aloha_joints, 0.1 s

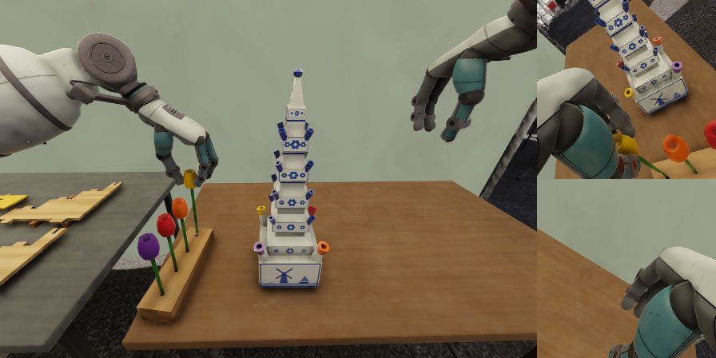R joints 144 57 -74 109 83 -88 43, 727 -233 1144, 1 0 -100, 98 17 1, 49, tips 21 23 153, 29 93 154, 6 93 154. L joints 132 67 -75 108 116 -78 -31, 660 270 1020, -1 5 -100, -26 96 5, 22, tips 22 -37 152, 30 -79 154, 5 -80 154. Torso joints 267. Head 10 28. Camera 272 16 1244, 87 15 -47, 17 -98 0
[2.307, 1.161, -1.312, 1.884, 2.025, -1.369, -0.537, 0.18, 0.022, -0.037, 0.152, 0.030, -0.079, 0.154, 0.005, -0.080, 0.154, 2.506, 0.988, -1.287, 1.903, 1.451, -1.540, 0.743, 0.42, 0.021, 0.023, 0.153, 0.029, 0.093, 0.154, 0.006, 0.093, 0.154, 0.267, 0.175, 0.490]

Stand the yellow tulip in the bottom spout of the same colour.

[2.328, 1.102, -1.285, 1.814, 2.083, -1.402, -0.508, 0.06, 0.024, -0.056, 0.146, 0.029, -0.066, 0.150, 0.006, -0.073, 0.152, 2.501, 0.989, -1.289, 1.903, 1.449, -1.536, 0.743, 0.42, 0.021, 0.023, 0.153, 0.029, 0.093, 0.154, 0.006, 0.093, 0.154, 0.269, 0.174, 0.492]
